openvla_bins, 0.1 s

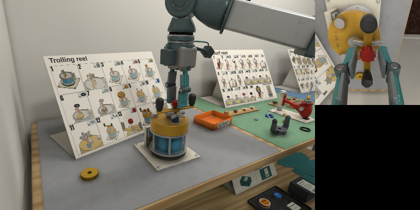R 50 -14 549, -3 95 32, 55 29 -79, 34. Base. Camera 336, 3 -95 -32

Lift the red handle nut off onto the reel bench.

128 128 128 127 154 137 90 128 128 128
